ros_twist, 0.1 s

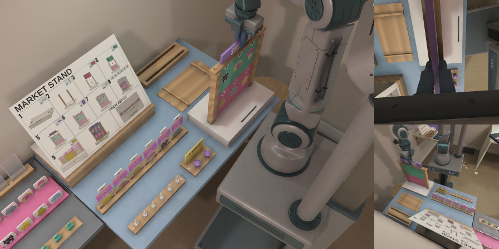R 345 -197 348, 0 0 -100, -99 12 0, 7. Base. Camera -18 664 1218, 31 -47 -83, -83 -56 1

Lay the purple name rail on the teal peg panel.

twist: {linear: {x: 0.000, y: 0.000, z: -0.009}, angular: {x: 0.00, y: 0.00, z: 0.00}}
gripper: {position: 0.000}
cmd_vel: {linear: {x: 0.000, y: 0.000}, angular: {z: 0.00}}
